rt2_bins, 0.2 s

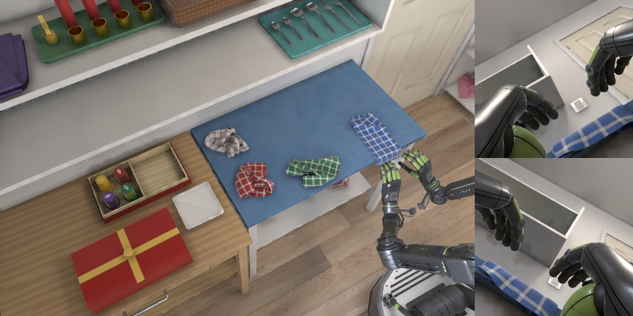R 537 -45 782, 95 31 1, -5 13 99, 60, tips 15 9 124, 21 84 125, 4 84 126, -12 85 121, -28 87 109. L 533 50 785, 97 -26 0, 3 12 -99, 60, tips 15 -10 124, 21 -84 126, 4 -84 125, -13 -85 122, -27 -87 109. Base. Camera 29 936 2206, 50 -21 -84, -44 -90 -4

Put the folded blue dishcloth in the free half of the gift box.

0 130 128 128 128 128 128 98 128 128 128 128 128 128 128 128 128 128 128 128 128 128 128 129 128 128 128 128 128 97 128 128 128 128 128 128 128 128 128 128 128 128 128 128 128 128 128 128
